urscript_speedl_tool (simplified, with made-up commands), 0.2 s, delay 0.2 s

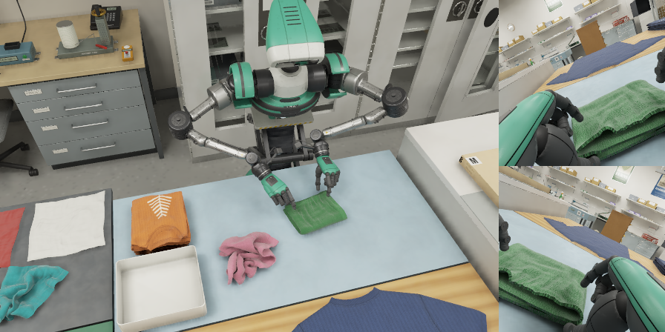R 146 1231 1008, 45 86 -25, 39 -44 -81, 37, tips 15 11 124, 15 82 125, 6 43 74, -10 40 66, -22 39 59. L 287 1233 1075, -7 86 -50, -41 43 80, 36, tips 15 -12 124, 15 -82 125, 6 -43 74, -10 -40 66, -22 -39 59. Base. Camera 2077, 0 71 70, 100 1 0

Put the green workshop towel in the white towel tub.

right: speedl(in_tool([-0.001, 0.001, 0.002, 0.03, 0.00, 0.02]), a=5)
right: rq_move(148)
right: set_thumb([0.000, 0.000, 0.000])
right: set_index([0.000, 0.000, 0.000])
right: set_middle([0.000, 0.000, 0.000])
right: set_ring([0.000, 0.000, 0.000])
right: set_little([0.000, 0.000, 0.000])
left: speedl(in_tool([0.002, -0.001, -0.002, -0.04, 0.00, -0.01]), a=5)
left: rq_move(144)
left: set_thumb([0.000, 0.000, 0.000])
left: set_index([0.000, 0.000, 0.000])
left: set_middle([0.000, 0.000, 0.000])
left: set_ring([0.000, 0.000, 0.000])
left: set_little([0.000, 0.000, 0.000])
set_base([0.000, 0.000, 0.00])
